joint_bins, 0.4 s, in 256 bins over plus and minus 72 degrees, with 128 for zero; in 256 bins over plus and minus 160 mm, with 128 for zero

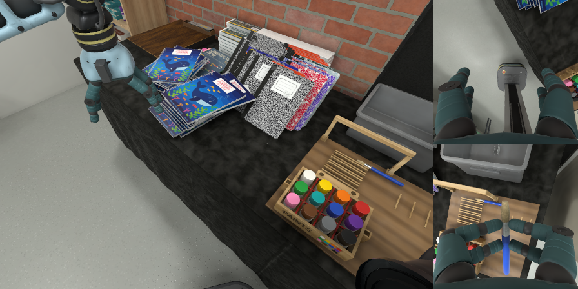R joints -48 46 80 100 -109 92 -82, 241 -676 221, 39 -14 -91, -66 -74 -16, 7, tips 19 -12 108, 19 11 108, -19 12 108, -19 -11 108. L joints 111 26 -95 82 -72 97 -34, 503 97 336, 0 0 -100, 0 -100 0, 112, tips 19 66 131, 19 -66 131, -19 -66 131, -19 66 131. Torso joints 674. Base. Camera 126 -18 629, 62 -13 -78, -21 -98 0

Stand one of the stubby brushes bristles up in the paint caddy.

139 101 122 163 132 105 115 0 128 128 128 128 128 128 128 128 128 128 128 128 128 128 128 128 128 128 128 255 128 128 128 128 128 128 128 128 128 128 128 128 128 128 128 128
